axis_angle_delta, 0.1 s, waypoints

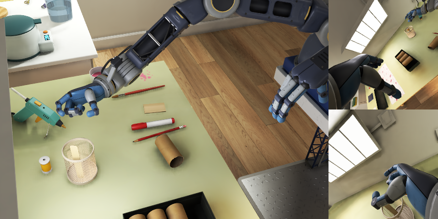R 981 -70 191, 34 94 -10, 94 -34 0, 34, tips 12 7 93, 13 72 94, 5 36 62, -8 33 55. L 610 248 390, 0 0 -100, -100 0 0, 81, tips 13 10 103, 18 -89 104, 3 -89 105, -11 -90 102. Camera 1015 660 828, -26 -71 -66, -95 33 2

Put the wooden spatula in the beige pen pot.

right position: -0.5 -1.6 2.0; rotation: 0.15 0.30 0.94 0.1; gripper: 3.5; thumb: 0.1 0.0 0.0; index: 0.0 0.0 0.0; middle: 0.0 0.0 0.1; ring: 0.0 0.0 0.0
left position: 0.0 0.0 0.0; rotation: 0.12 -0.97 -0.19 0.1
